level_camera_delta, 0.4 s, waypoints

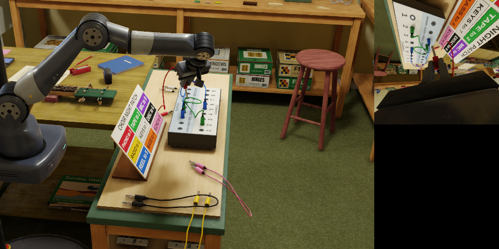R 12 720 1562, -23 82 53, -88 6 -47, 14. Base. Camera 998, 1 49 87, 100 -2 0

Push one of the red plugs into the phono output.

R489592510528506520487 B500500500
